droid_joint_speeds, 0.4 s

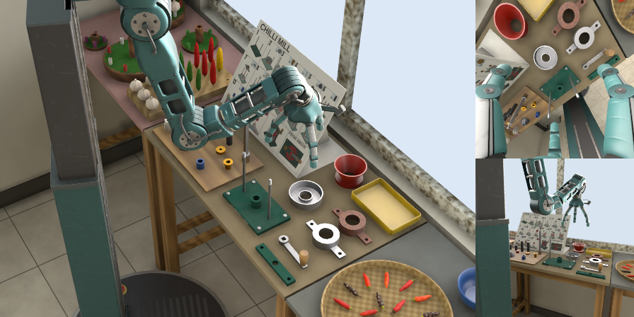R joints 5 8 118 27 -94 145, 450 16 243, 0 0 -100, -77 -64 0, 148, tips 0 -84 153, 73 42 153, -73 42 153. Torso joints 791. Base. Camera 39 -1448 1590, 12 72 -68, 99 -17 0

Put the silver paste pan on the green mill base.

[-0.07, -0.03, -0.28, -0.07, 0.32, -0.03, 0.09, 0.000, 0.027, 0.000, -0.022, -0.012, 0.000, 0.022, -0.012, 0.000, 0.000, 0.001, 0.000, -0.001]
